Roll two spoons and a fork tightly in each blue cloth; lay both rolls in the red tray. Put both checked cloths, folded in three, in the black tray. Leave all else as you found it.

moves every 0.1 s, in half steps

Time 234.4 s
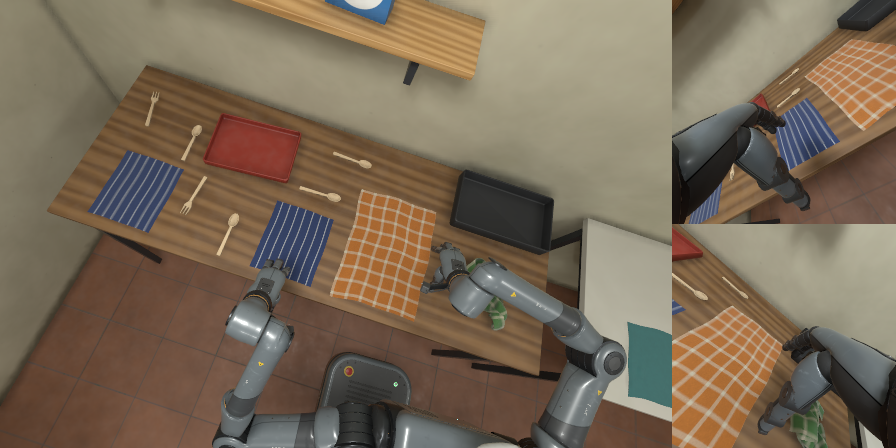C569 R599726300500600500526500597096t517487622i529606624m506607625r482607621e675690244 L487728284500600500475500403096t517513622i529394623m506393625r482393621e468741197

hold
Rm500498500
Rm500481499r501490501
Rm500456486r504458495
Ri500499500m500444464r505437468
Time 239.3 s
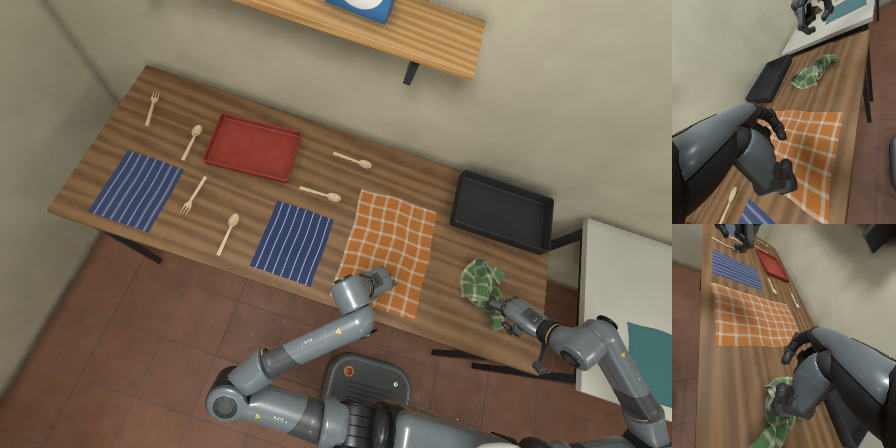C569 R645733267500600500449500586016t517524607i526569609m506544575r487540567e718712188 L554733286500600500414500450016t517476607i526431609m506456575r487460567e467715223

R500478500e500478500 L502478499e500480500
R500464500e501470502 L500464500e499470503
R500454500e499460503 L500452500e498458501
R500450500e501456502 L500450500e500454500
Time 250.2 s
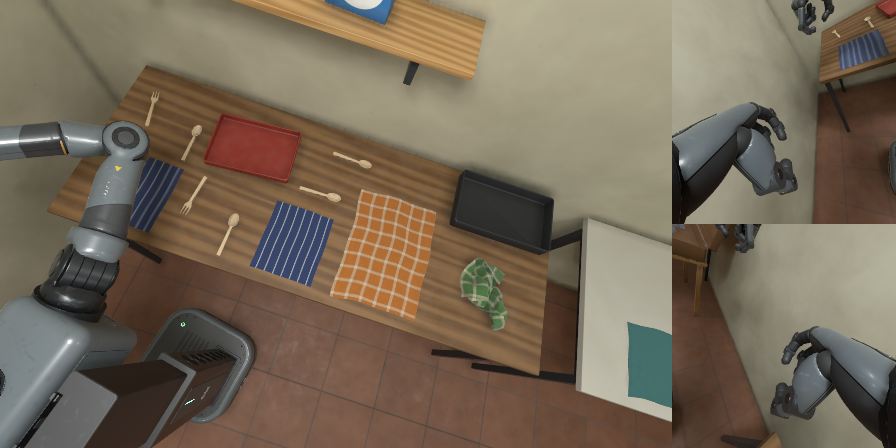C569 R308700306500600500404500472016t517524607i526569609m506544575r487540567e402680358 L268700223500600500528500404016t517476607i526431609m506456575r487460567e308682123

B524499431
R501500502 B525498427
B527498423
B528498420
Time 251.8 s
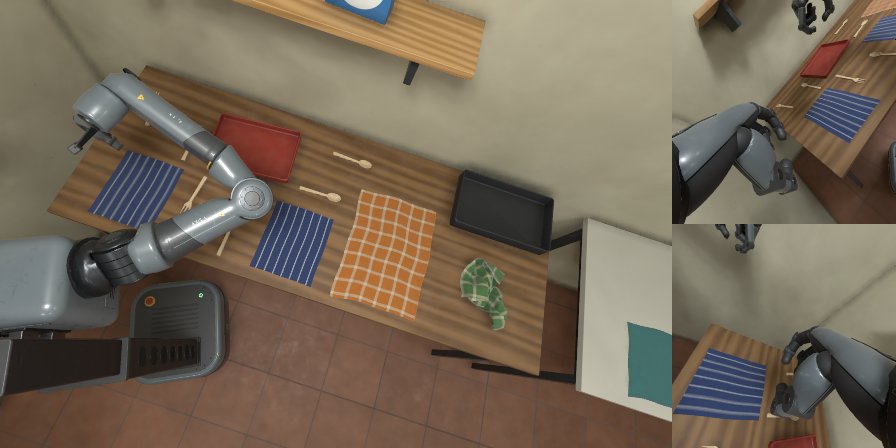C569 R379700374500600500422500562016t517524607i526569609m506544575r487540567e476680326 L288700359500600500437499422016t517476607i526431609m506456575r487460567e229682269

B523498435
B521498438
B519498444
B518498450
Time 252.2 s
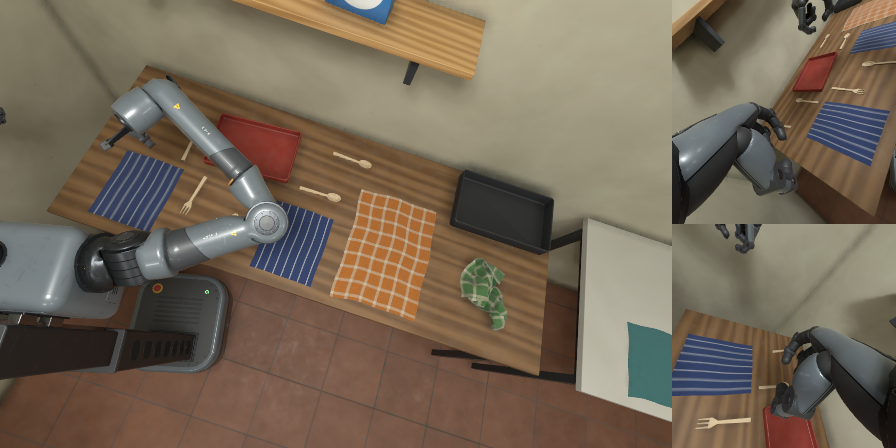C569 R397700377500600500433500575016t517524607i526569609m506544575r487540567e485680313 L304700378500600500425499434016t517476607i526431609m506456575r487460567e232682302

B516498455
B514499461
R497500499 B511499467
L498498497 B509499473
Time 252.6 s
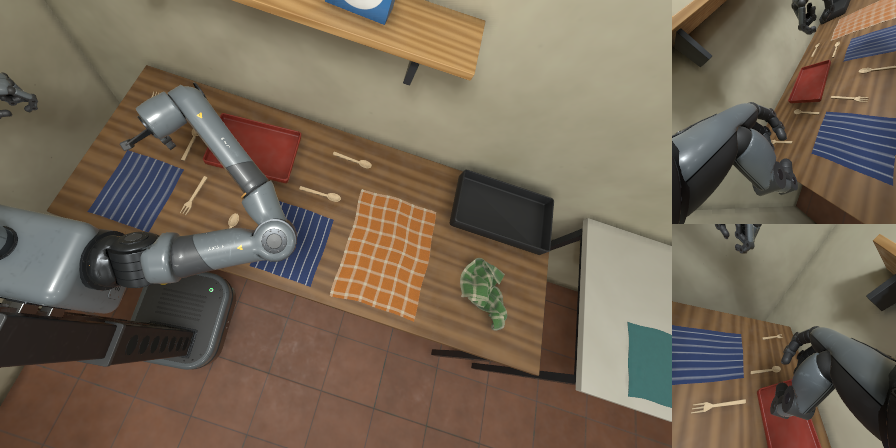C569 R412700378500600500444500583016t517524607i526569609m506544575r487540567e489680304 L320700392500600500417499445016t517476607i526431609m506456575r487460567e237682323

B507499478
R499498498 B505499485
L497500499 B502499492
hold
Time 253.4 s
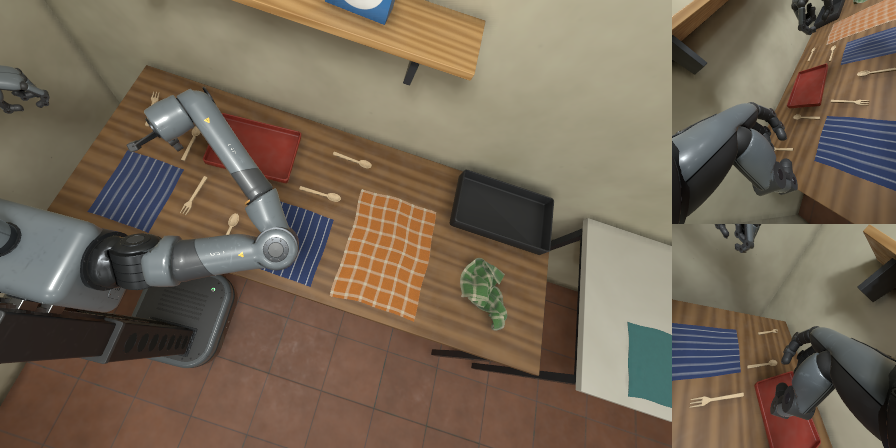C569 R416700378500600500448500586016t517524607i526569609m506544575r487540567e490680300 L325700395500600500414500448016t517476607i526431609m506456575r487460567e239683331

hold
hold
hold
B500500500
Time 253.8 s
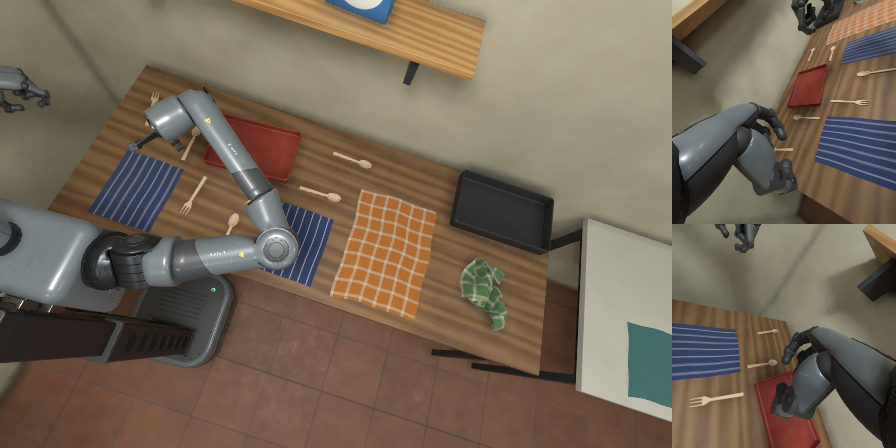C569 R417700378500600500448500586016t517524607i526569609m506544575r487540567e490680300 L326700395500600500414500449016t517476607i526431609m506456575r487460567e239683331

R497500499499502503500
R491502496497504507500
R483504492493506511500
R475504490488508519500e500502500
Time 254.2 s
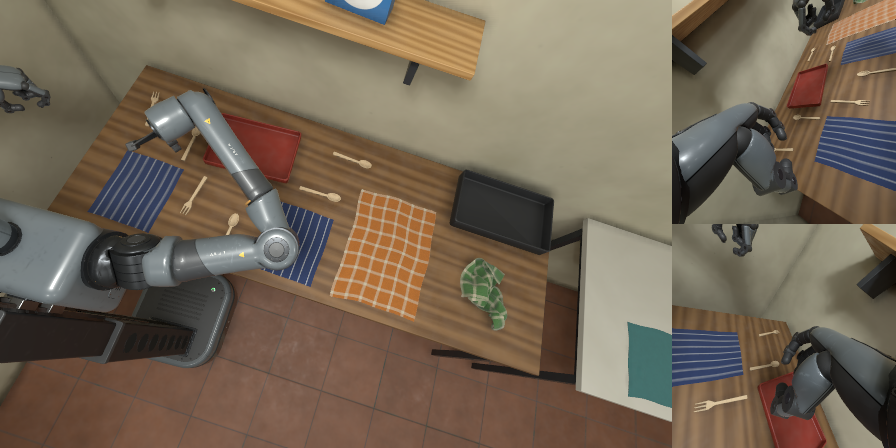C569 R414701377495600497451500587016t517524607i526569609m506544575r487540567e490681300 L326700395500600500414500449016t517476607i526431609m506456575r487460567e239683331

R467504488485512526500e501500497
R461502482481516530500e499502498
R454502479477518535500e501504494
R450498479470522540500e502506499
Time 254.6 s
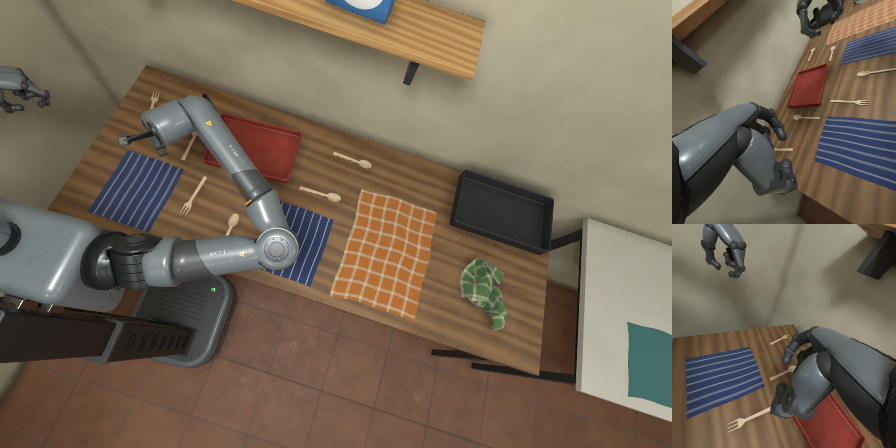C569 R407701373476596488459502591016t517524607i526569609m506544575r487540567e490681300 L326700395500600500414500449016t517476607i526431609m506456575r487460567e239683331

R446494477465526545500e501506497
R443488476458530550500e499508498
R441484478452532551500e502508499
R442478479445536555500e502510496
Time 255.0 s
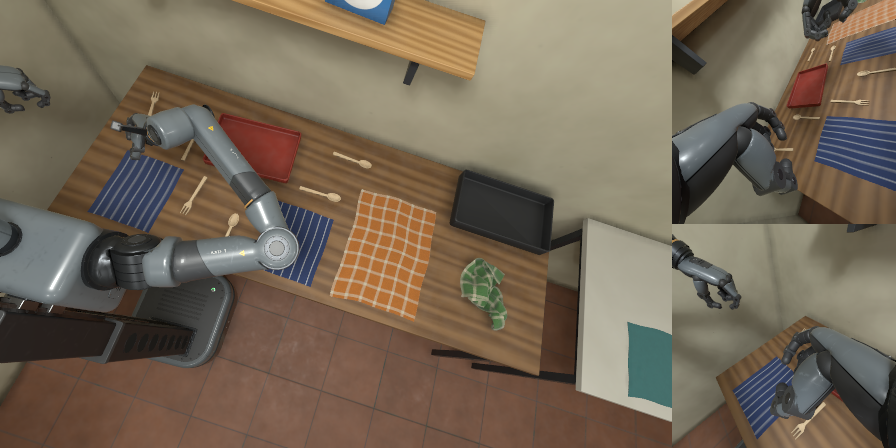C569 R393699368442576471475517595016t517524607i526569609m506544575r487540567e490683300 L326700395500600500414500449016t517476607i526431609m506456575r487460567e239683331

R447470486437538558500e501506494
R451466493427540561500e498506497
R457458503420544564500
R467450516410546568500
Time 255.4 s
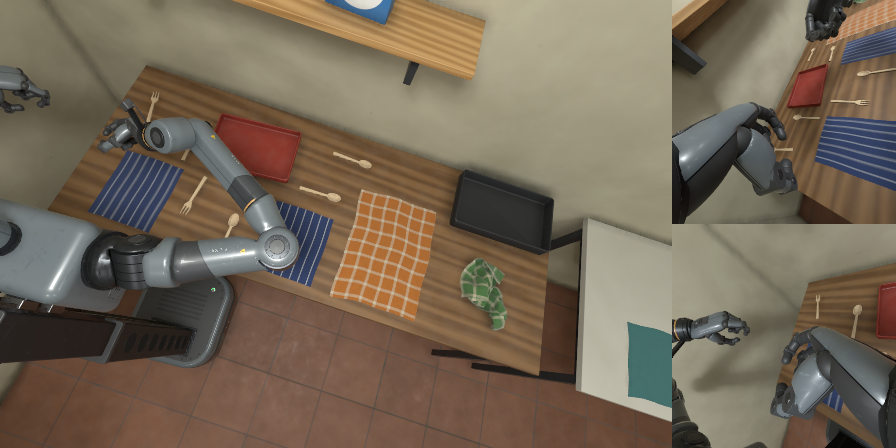C569 R380688366406519470487560579016t517524607i526569609m506544575r487540567e491684299 L326700395500600500414500449016t517476607i526431609m506456575r487460567e239683331

R478446533402546573500e499520503
R495444557392548581500e499522503
R516446582383550589500e499528503
R537458604381550593500e496538512
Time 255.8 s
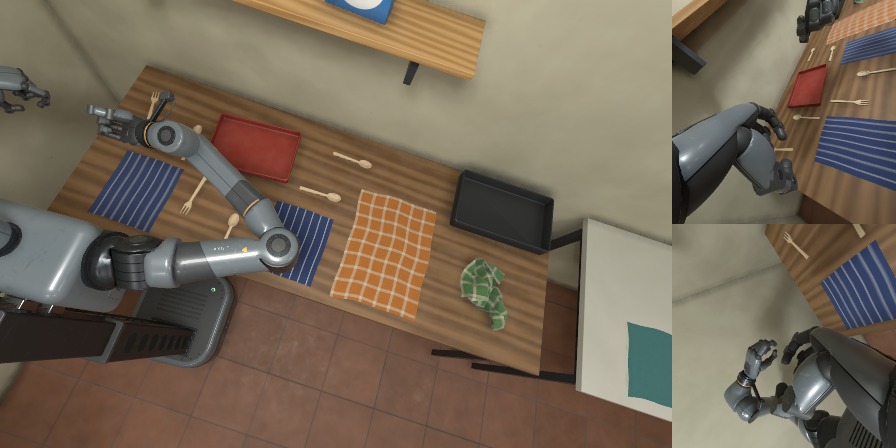C569 R379674379413454518459588525016t517524607i526569609m506544575r487540567e490689300 L326700395500600500414500449016t517476607i526431609m506456575r487460567e239683331

R558478620385550592500e492544517
R572506624390548589500e490550518
R579536620395544584500e489552516
R575566609397542580500e486556518
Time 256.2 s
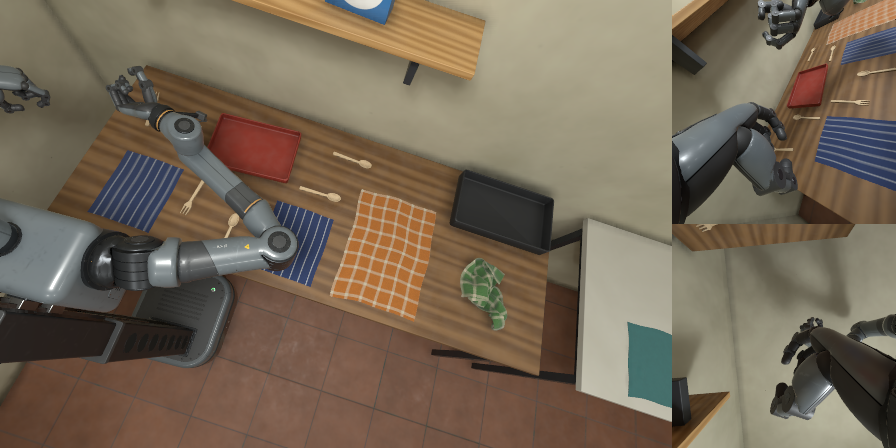C569 R395675408465456583412547488016t517524607i526569609m506544575r487540567e489698304 L326700395500600500414500449016t517476607i526431609m506456575r487460567e239683331

R565594589397540573500e483554518
R547622565396534567500e482552516
R528636541396530564500e480550517
R507642515398524559500e477550516
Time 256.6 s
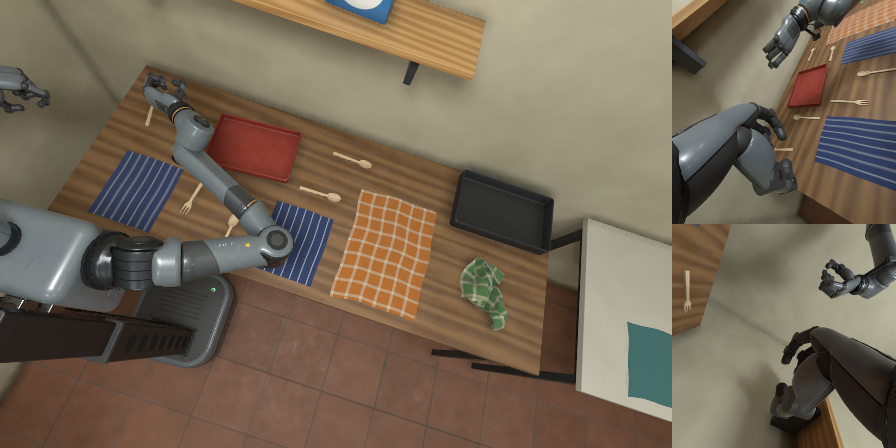C569 R406698422496512599400495497016t517524607i526569609m506544575r487540567e485709308 L326700395500600500414500449016t517476607i526431609m506456575r487460567e239683331

R488642489398520552500e476548515
R472634466399514546500e476544515
R461622449403510537500e475540516
R462604439411504527500e473536517
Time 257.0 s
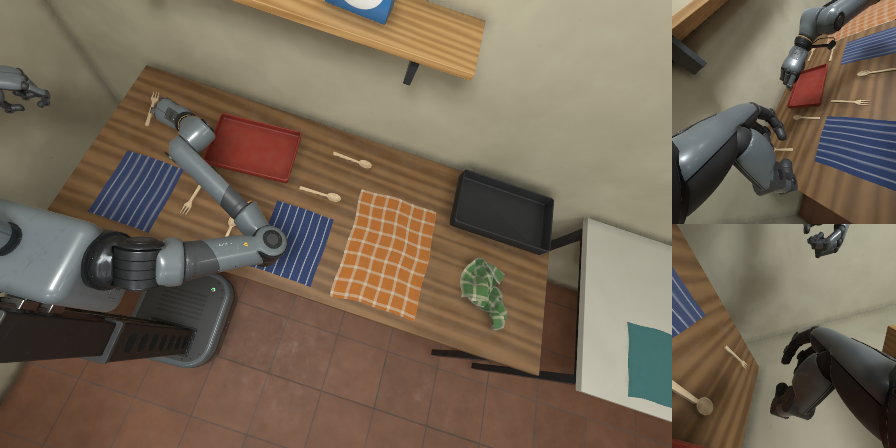C569 R401733415489580559411466530016t517524607i526569609m506544575r487540567e479719311 L326700395500600500414500449016t517476607i526431609m506456575r487460567e239683331

R469582439424500514500e474532519
R481558451440496502500e475528520
R494540464457494491500e476520522
R507528477471492487500e479516520
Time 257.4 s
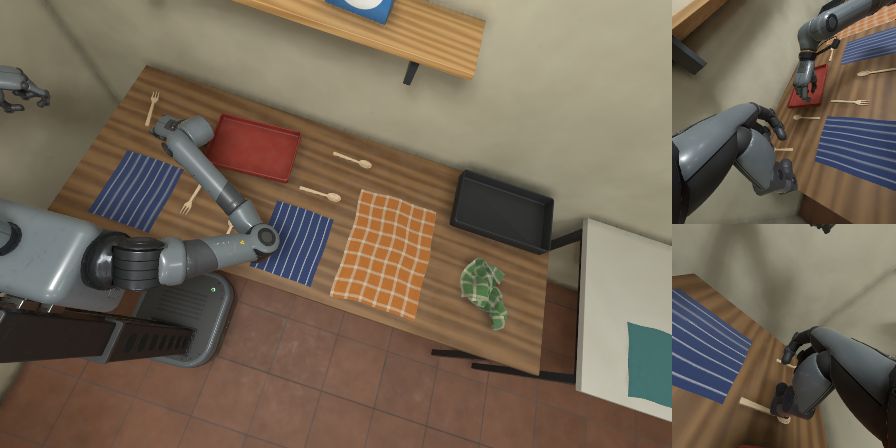C569 R396747404484597520412476542016t517524607i526569609m506544575r487540567e474725315 L326700395500600500414500449016t517476607i526431609m506456575r487460567e239683331

R514522484479492485500e481512519
R518516491483492484500e484510519
R518510496489492486500e486508516
R517508497493494488500e489506512
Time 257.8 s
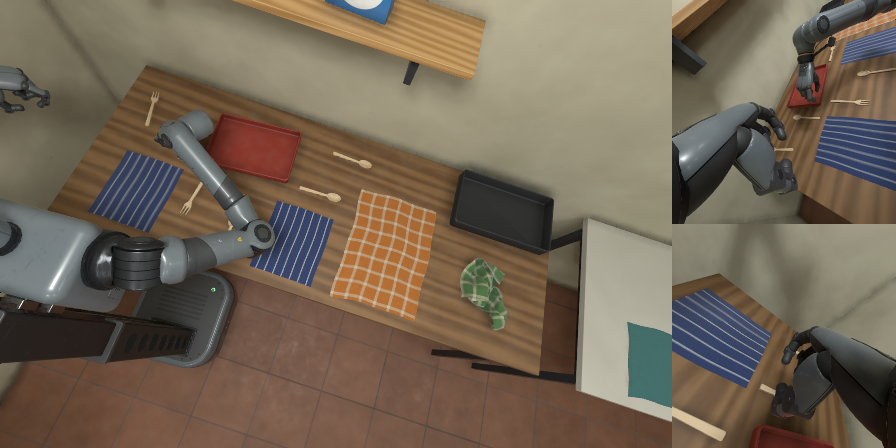C569 R399752400493600504408492539016t517524607i526569609m506544575r487540567e470728318 L326700395500600500414500449016t517476607i526431609m506456575r487460567e239683331

R515504498494494490500e492502510
R511504498496496493500e494502509
R504502500498498497500e496502505
hold
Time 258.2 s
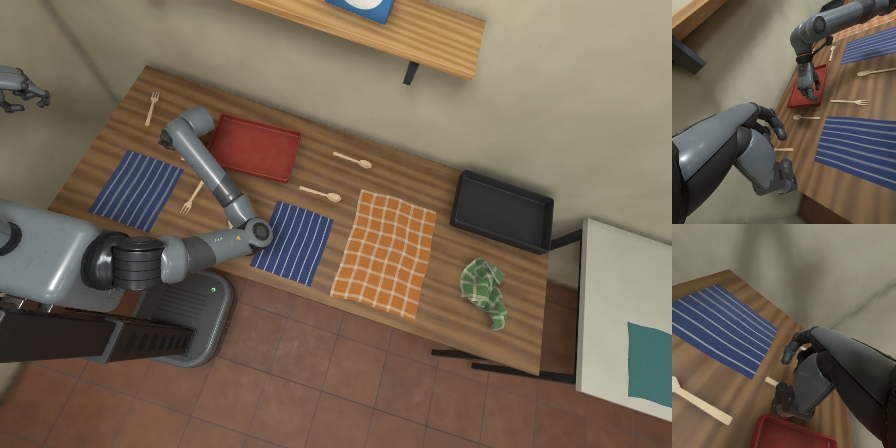C569 R402753399499600500406499535016t517524607i526569609m506544575r487540567e469728320 L326700395500600500414500449016t517476607i526431609m506456575r487460567e239683331

hold
hold
Le500510504
Le501524513
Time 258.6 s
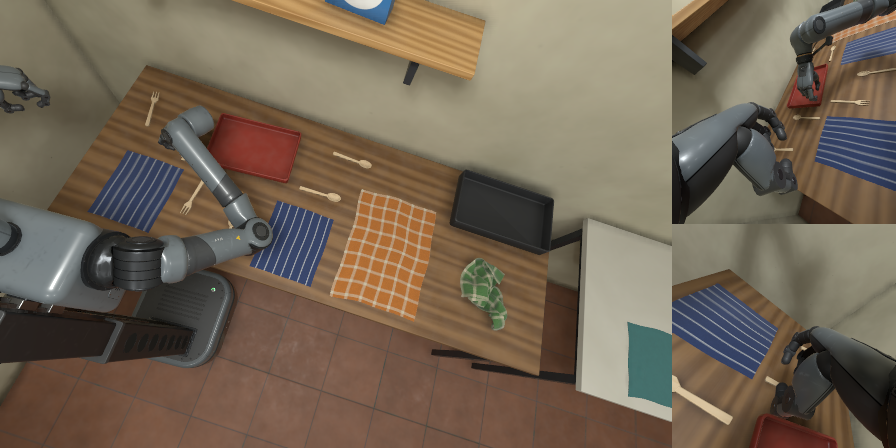C569 R402753399499600500406500535016t517524607i526569609m506544575r487540567e469728320 L326700395500600500414500449016t517476607i526431609m506456575r487460567e239684331

Le502532515
R500500500 Le504540518
Le506546522
R499500503 L503506508500502500500
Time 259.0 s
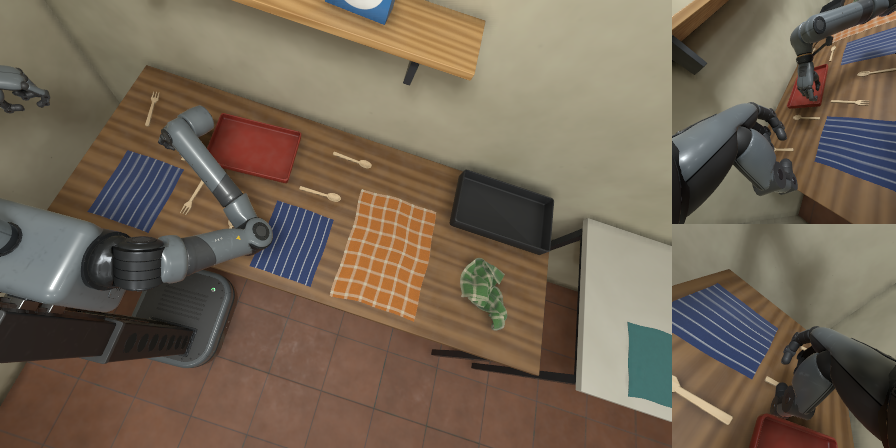C569 R402753399499600500406500535016t517524607i526569609m506544575r487540567e469729320 L326701395500600500414500449016t517476607i526431609m506456575r487460567e240692335

R498504508 L508520521500506500500e503504512
R498510515500498500500 L516534537500510500500
R498516523 L523550552500514500500
R496516528500498500500 L525558562500514500500
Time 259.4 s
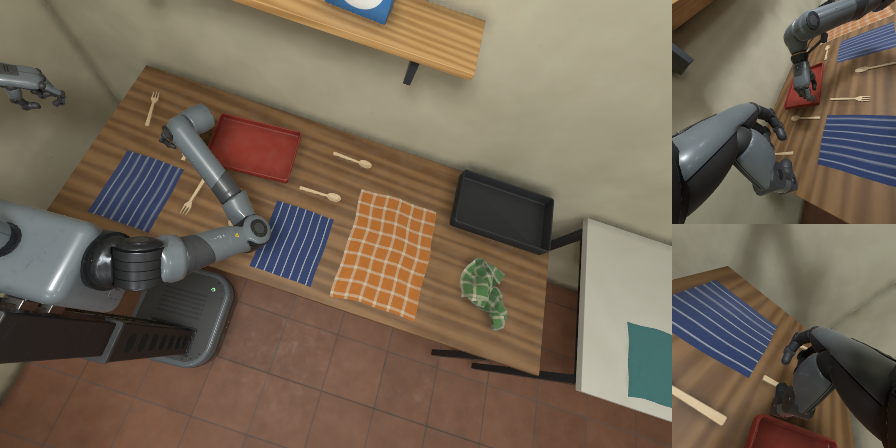C569 R402755403500600500406500534016t517524607i526569609m506544575r487540567e468729322 L329709404499600499410499456016t517476607i526431609m506456575r487460567e242688340

R496514528502498499500 L524558565502516499500e516480544
R497516525 L523558563502516499500e520518551
R495516526500498500500 L525558562501516497500
R495516526500498500500 L526558564501516497500
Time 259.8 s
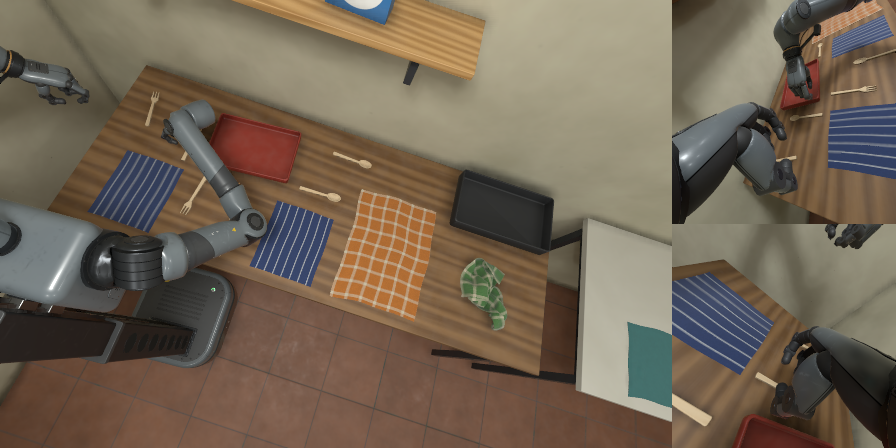C569 R401758408500600500406500533016t517524607i526569609m506544575r487540567e465728326 L334720416500600499406499465016t517476607i526431609m506456575r487460567e247690351

R495516526500498500500 L526560564502516499500
R495516526500498500500 L527560563502516499500
R497516525500498500500 L526560561502516499500
R497516525502498499500 L525560560502516499500
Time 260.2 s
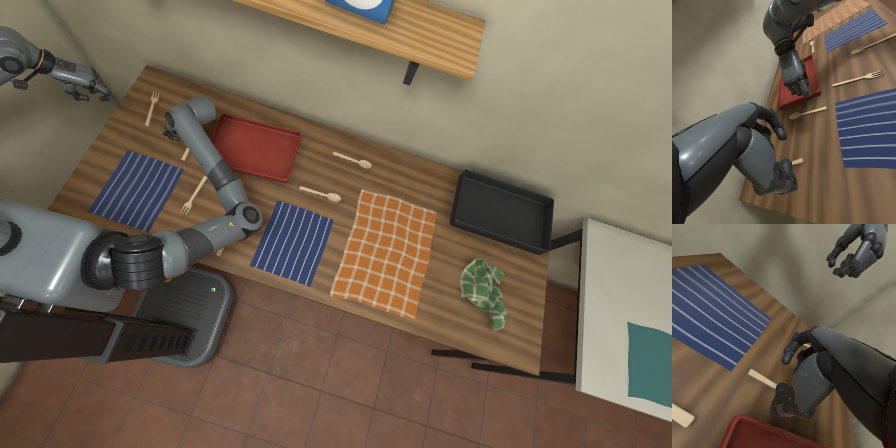C569 R400762415500600500405500531016t517524607i526569609m506544575r487540567e461728331 L340735431500600499402500479016t517476607i526431609m506456575r487460567e256701362

R497516525502498499500 L525560560502516499500
R497516525500498500500 L527560559503516501500
R495516526500498500500 L529562558503514501500
R495516526500498500500 L529564558502512499500
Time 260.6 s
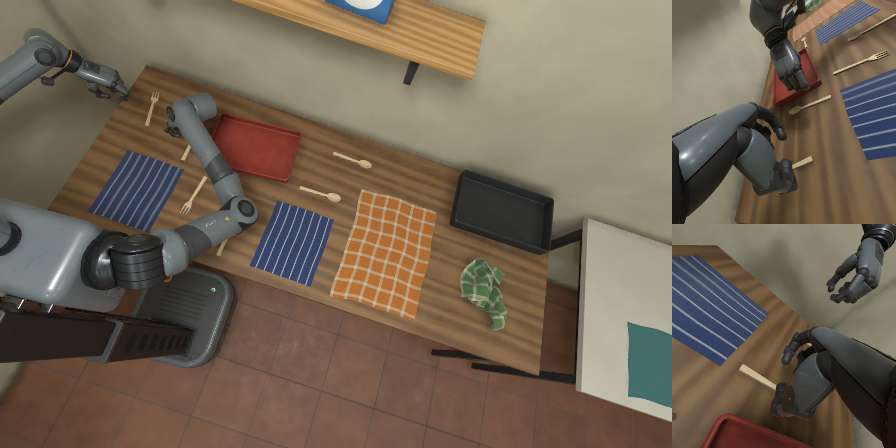C569 R399766420501600500405501530016t517524607i526569609m506544575r487540567e458727335 L346749444500600499400500490016t517476607i526431609m506456575r487460567e269709372

R495514526 L528564556502512499500
R497514525502498499500 L527564554502512499500
R497516525 L527564554502512499500
R496514524500498500500 L526560550502510499500
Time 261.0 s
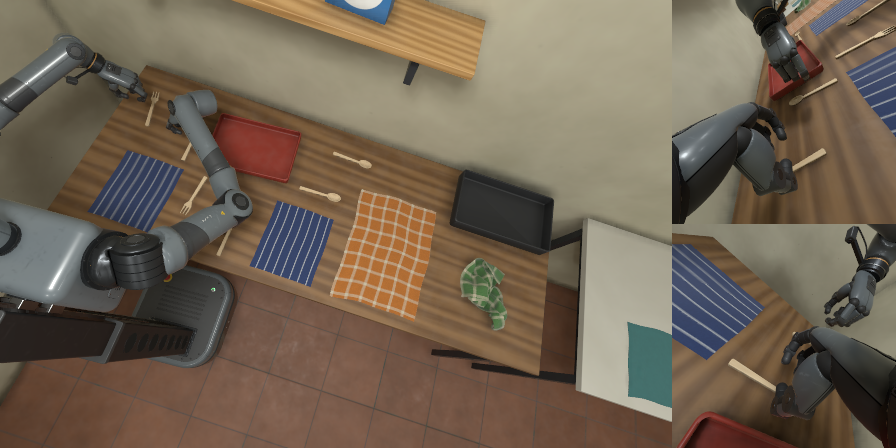C569 R398769426501600500404501529016t517524607i526569609m506544575r487540567e454726339 L352763455500600499400500500016t517476607i526431609m506456575r487460567e285712379

R497514521 L523552545502510499500
R498510515 L517540534502508499500
R499506510 L512526523503504501500
R499502506 L507514512503502501500
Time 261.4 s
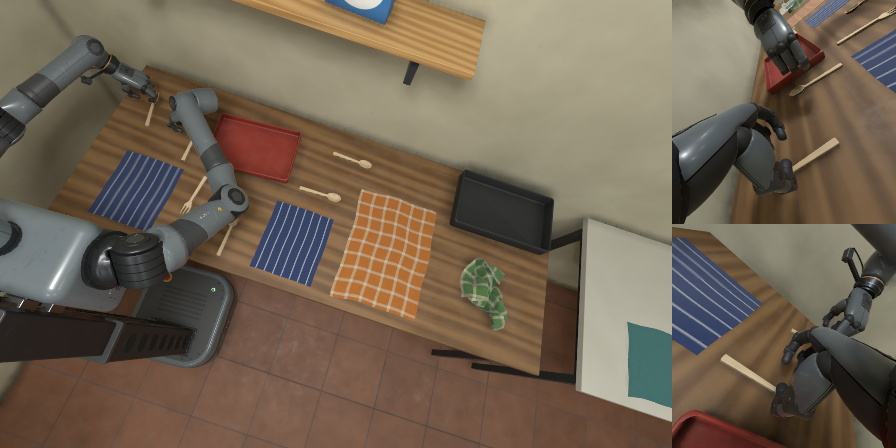C569 R398771429501600500404501528016t517524607i526569609m506544575r487540567e451725342 L355771462500600500400500505016t517476607i526431609m506456575r487460567e299711384

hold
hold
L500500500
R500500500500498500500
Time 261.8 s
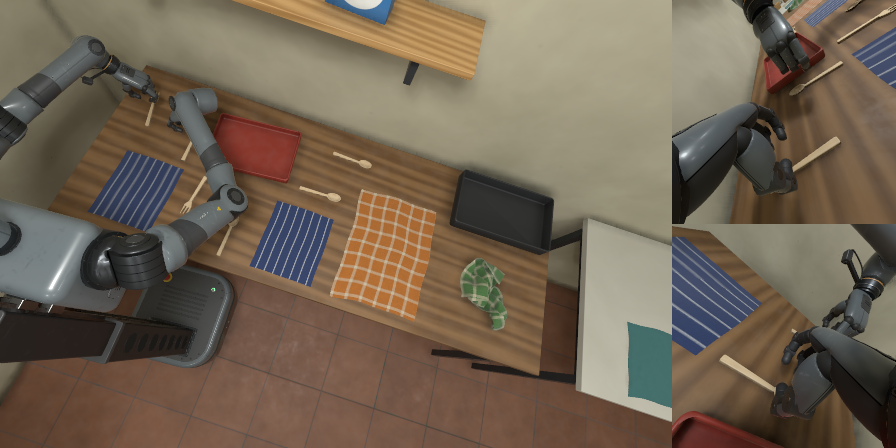C569 R398771429501600500404501528016t517524607i526569609m506544575r487540567e450725342 L355772462500600500400500505016t517476607i526431609m506456575r487460567e301711384

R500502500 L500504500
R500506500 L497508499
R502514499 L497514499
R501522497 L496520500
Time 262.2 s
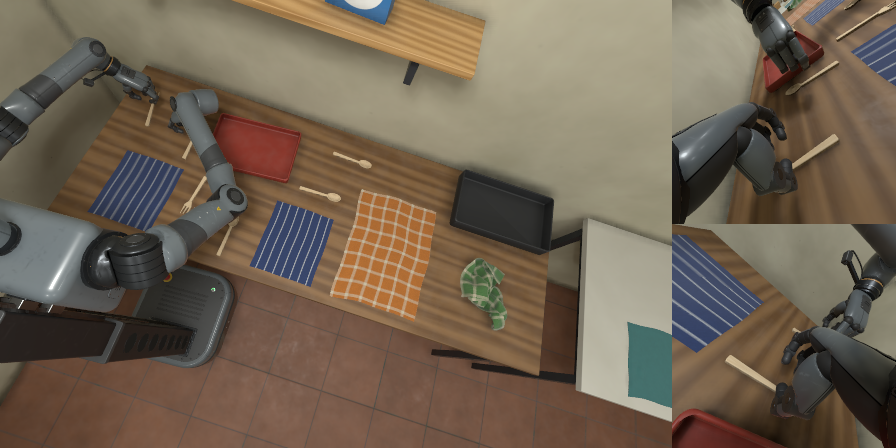C569 R398774429501600500404501527016t517524607i526569609m506544575r487540567e450725342 L355774462500600500400500505016t517476607i526431609m506456575r487460567e301712384

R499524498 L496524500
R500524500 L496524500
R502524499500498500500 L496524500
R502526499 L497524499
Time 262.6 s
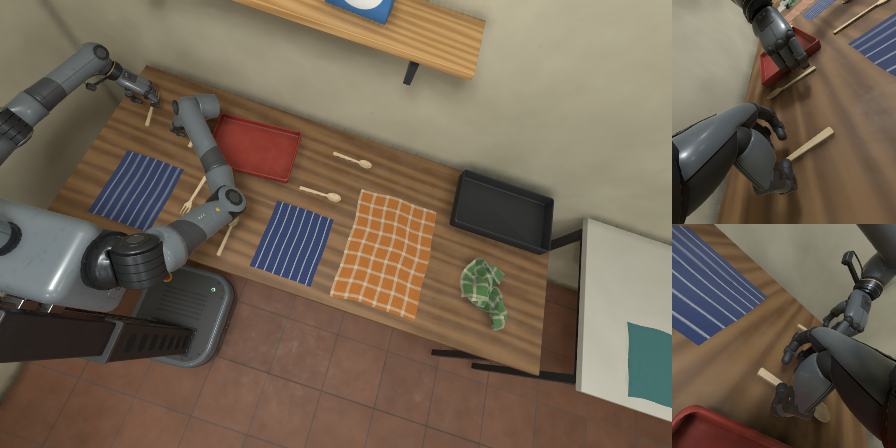C569 R398779429501600500404501526016t517524607i526569609m506544575r487540567e449727342 L354779462500600500400500505016t517476607i526431609m506456575r487460567e304713384

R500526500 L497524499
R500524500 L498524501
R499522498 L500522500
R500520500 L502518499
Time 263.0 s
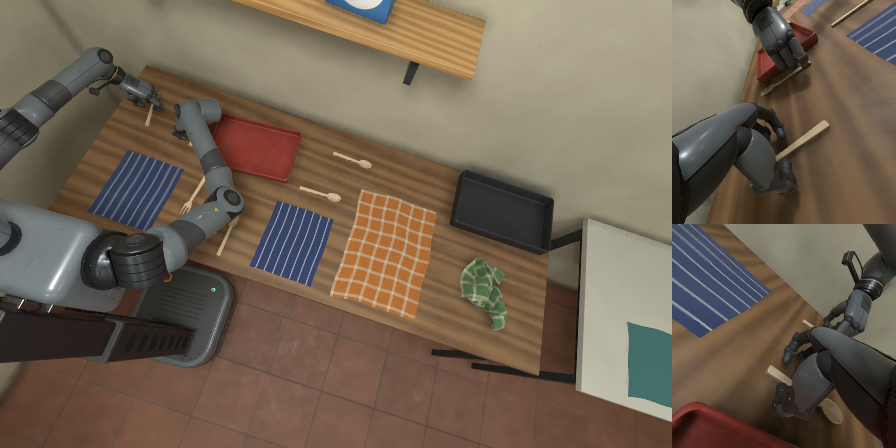C569 R398784429501600500404501526016t517524607i526569609m506544575r487540567e447728342 L353784462500600500400500505016t517476607i526431609m506456575r487460567e307713384

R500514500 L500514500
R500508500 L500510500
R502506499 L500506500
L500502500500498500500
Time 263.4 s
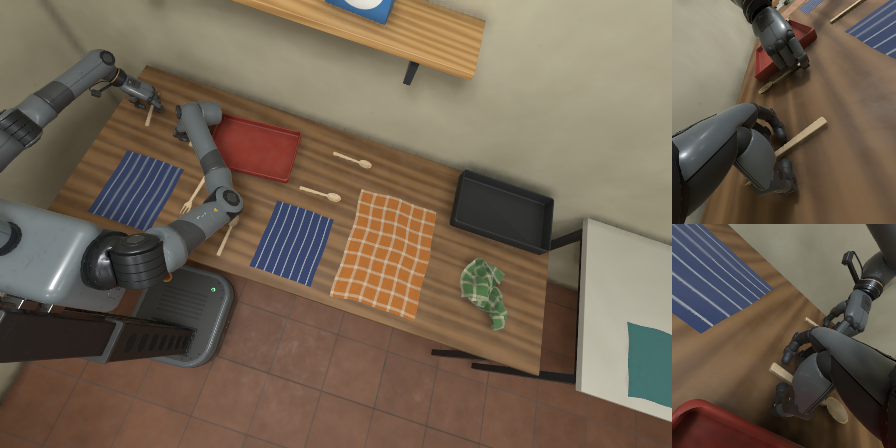C569 R398786429501600500404501526016t517524607i526569609m506544575r487540567e447728342 L354786462500600500400500505016t517476607i526431609m506456575r487460567e309713384

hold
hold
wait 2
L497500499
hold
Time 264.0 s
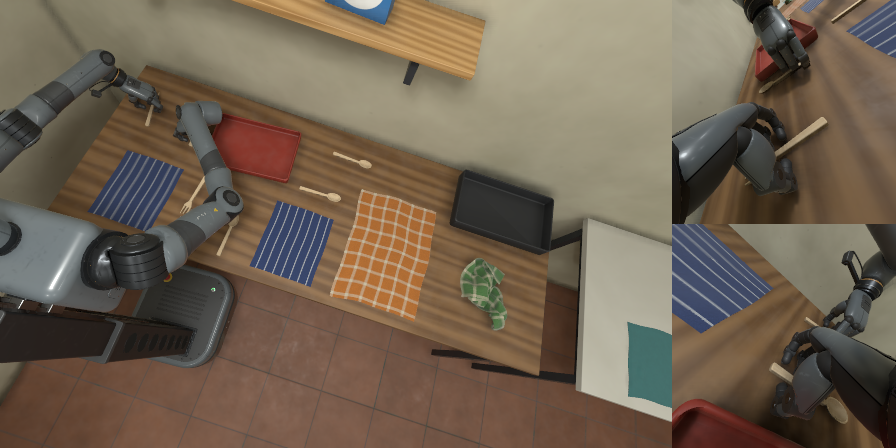C569 R398786429501600500404501526016t517524607i526569609m506544575r487540567e447728342 L353786462500600500400500504016t517476607i526431609m506456575r487460567e309714384

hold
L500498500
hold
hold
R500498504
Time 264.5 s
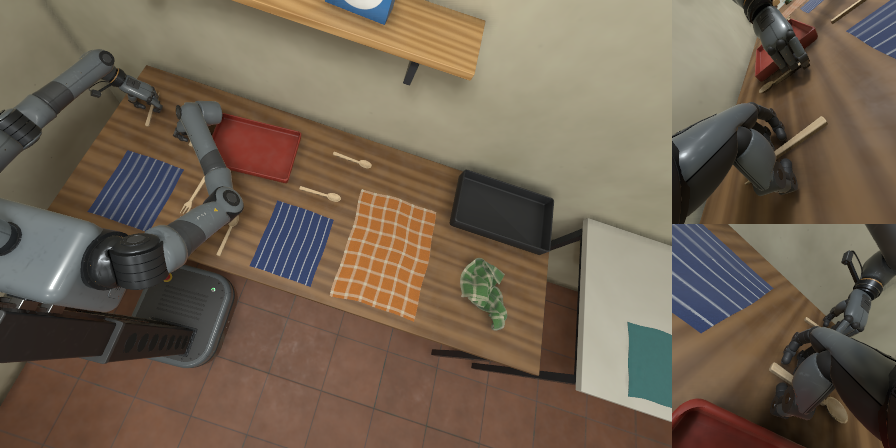C569 R398786429501600500404501526016t517524607i526569609m506544575r487540567e447728342 L353786462500600500400500504016t517476607i526431609m506456575r487460567e308714384

R501496509
R502494515
R505494523
R505494527 L502502499
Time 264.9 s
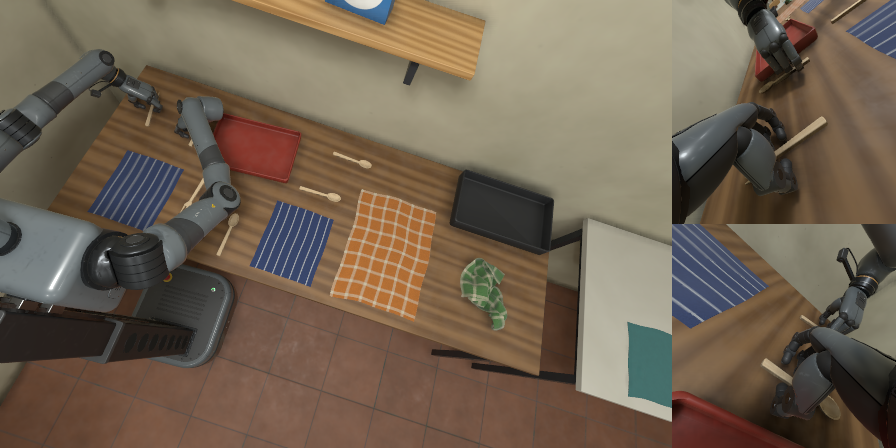C569 R399785433501600500404501526016t517524607i526569609m506544575r487540567e445726344 L353786462500600500400500504016t517476607i526431609m506456575r487460567e308714384

R505496527
R506500529
R508500528 L500500500
R508500528
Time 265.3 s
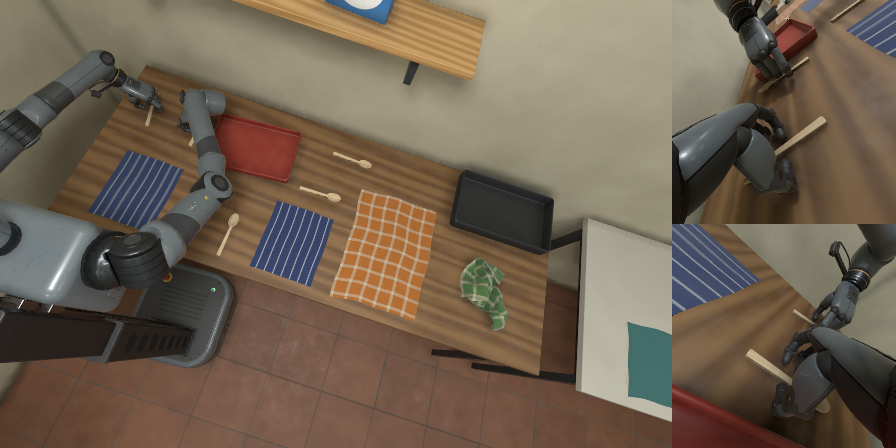C569 R401785439501600500404501526016t517524607i526569609m506544575r487540567e439722350 L353787462500600500400500504016t517476607i526431609m506456575r487460567e309714384

R508500528 L500500500
R504502526 L500502500
R504506521
R504508514
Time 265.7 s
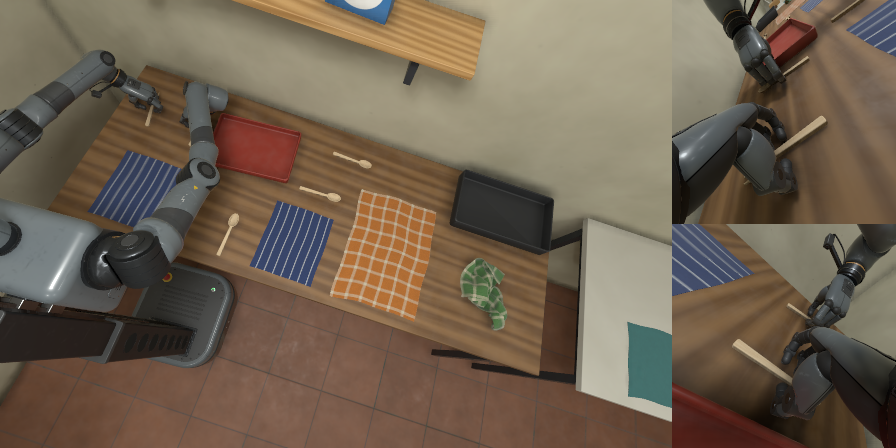C569 R402786444500600500404501526016t517524607i526569609m506544575r487540567e431715356 L353787462500600500400500504016t517476607i526431609m506456575r487460567e309714384

R501508506
R501506502
hold
hold
Li500501500
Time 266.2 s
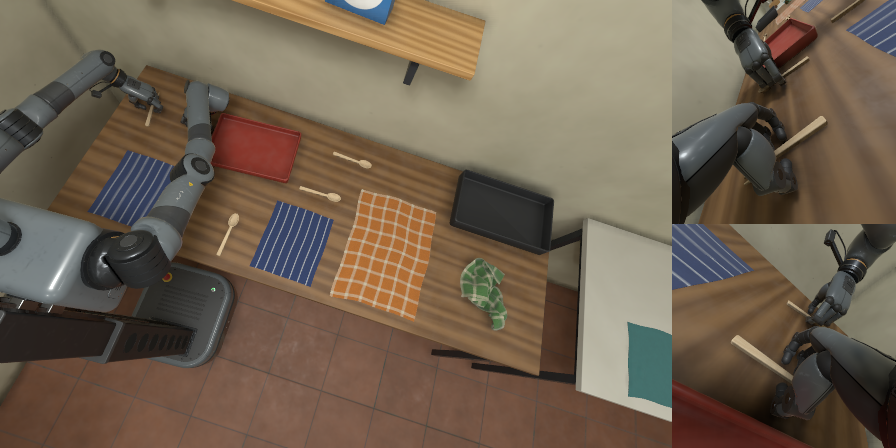C569 R402787445501600500404501526016t517524607i526569609m506544575r487540567e428713358 L353787462500600500400500504016t517476607i526431609m506456575r487460567e309714384

Rt500505500i500495500 Lt500495500i500505500
hold
Ri500495500 Li500505500
Ri500495500 Li500505500
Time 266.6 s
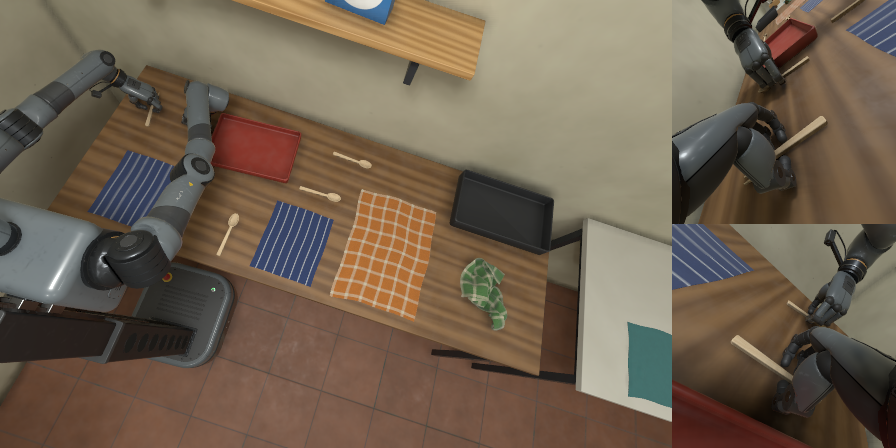C569 R402787445501600500404501526010t517528607i526564609m506544575r487540567e428713358 L353787462500600500400500504010t517472607i526436609m506456575r487460567e309714384

Rt500501500i500495500 Lt500499500i500505500
Rt500501500i500495500 Lt500498500i500505500
Rt500503500i500495500 Lt500497500i500505500
Rt500503500i500495500 Lt500497500i500505500
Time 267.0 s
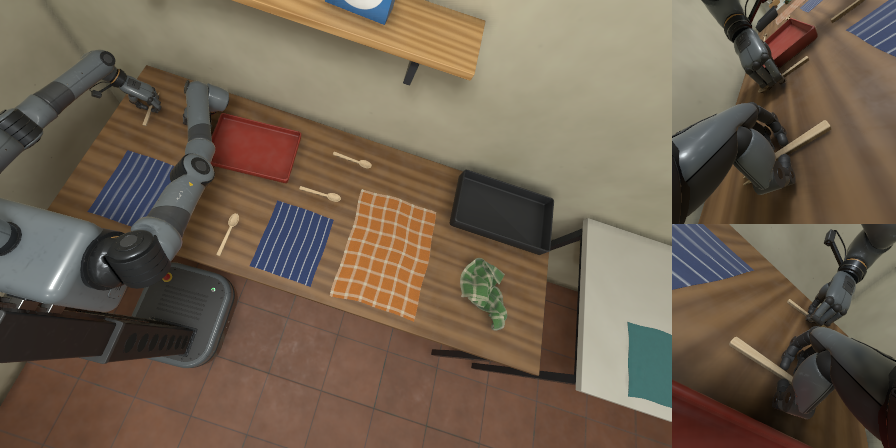C569 R402787445501600500404501526004t517530607i525558609m506544575r487540567e428713358 L353787462500600500400500504004t517469607i525443609m506456575r487460567e309714384

Rt500504500i500495500 Lt500497500i500505500
Rt500504500i500495500 Lt500496500i500505500
Rt500500499i500499499 Lt500499499i500502498r500500499
Rt500502499i500498498m500500498r500500498 Lt501497498i500503497m500500497r500500497
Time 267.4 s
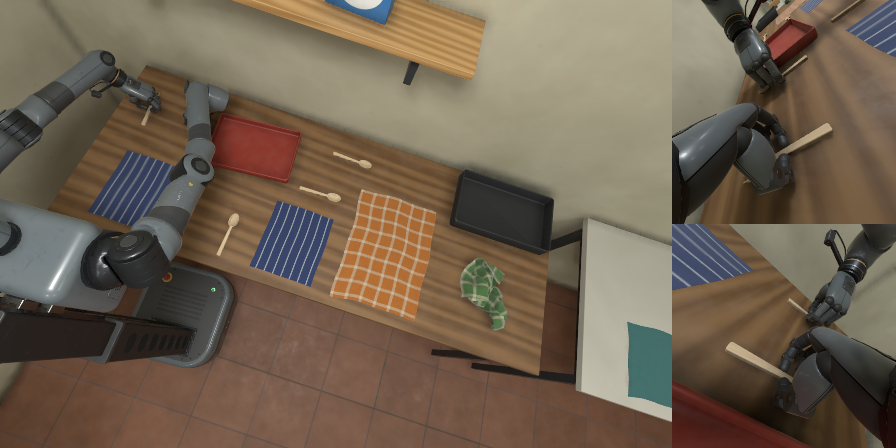C569 R402787445501600500404501526001t517532608i525555610m506544575r487540567e428713358 L353787462500600500400500504001t517468608i525445610m506456575r487460567e309714384

Rt501503498i500497497m500500497r500500497
Rt501505498i500496498 Lt501495498i500504498m500500497r500500497
Rt501504499m500500497r500500497 Lt501496499m500500497r500500497
Rm500500497r500500497 Lm500500497r500500497
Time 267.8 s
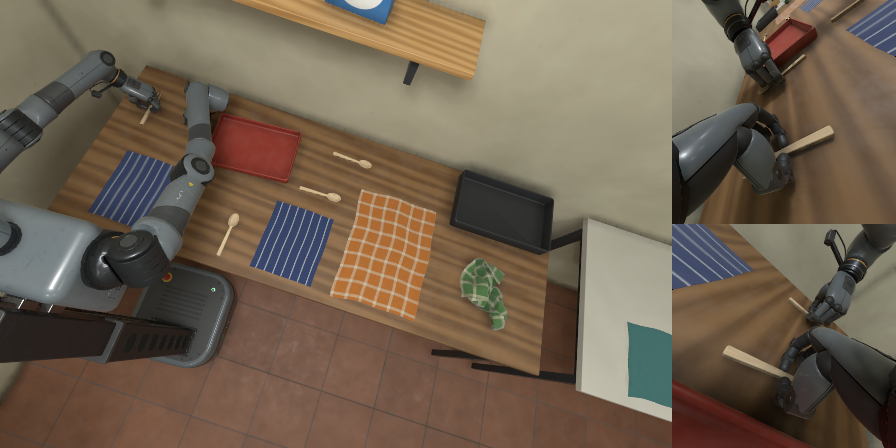C569 R402787445501600500404501526000t517533607i525554608m506544572r487540564e428713358 L353787462500600500400500504000t517468607i525446609m506456571r487460563e309714384

Rm500500497 Lm500500497r500500497
R500500500m500500497r500500497
Rm500500497 Lm500500497r500499498
hold
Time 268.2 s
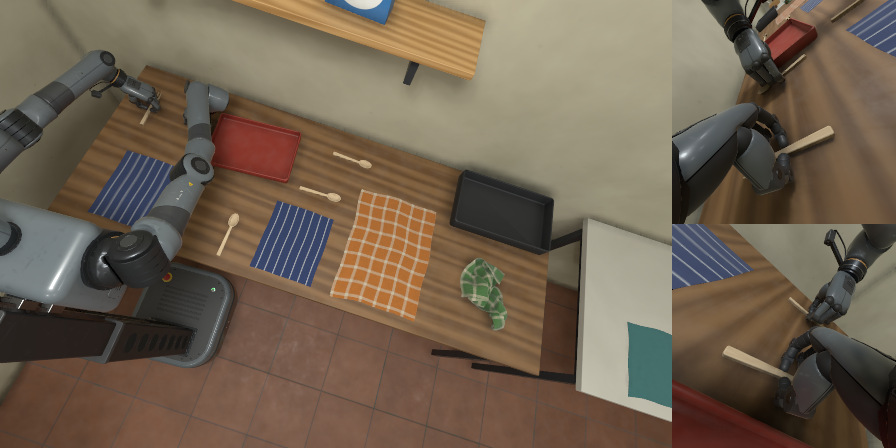C569 R402787445501600500404501526000t517533607i525554609m506544567r487540560e428713358 L353787462500600500400500504000t517468607i525446609m506456567r487459560e309714384

Rm500500497r500501498
R500502500 Lm500500498r500499499
hold
L500502500
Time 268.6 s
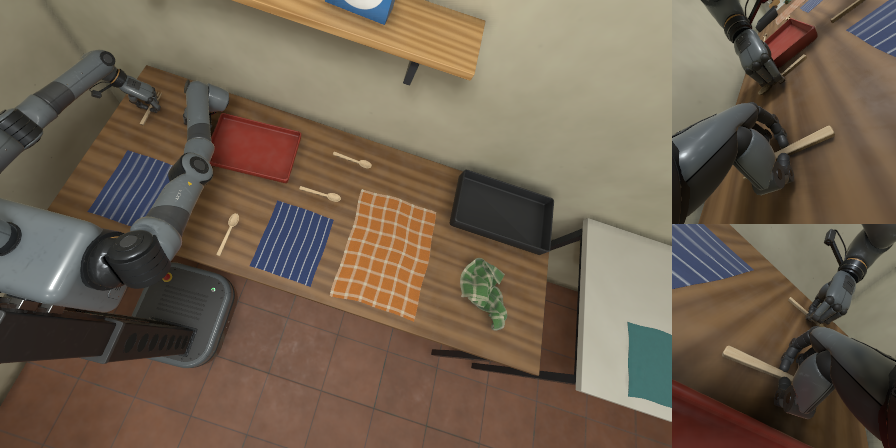C569 R402787445501600500404501526000t517533607i525554608m506544565r487541558e427712358 L353787462500600500400500504000t517468607i525446609m506456565r487458559e309714384

hold
hold
R500500500 L500498500
R500496500 L500494500
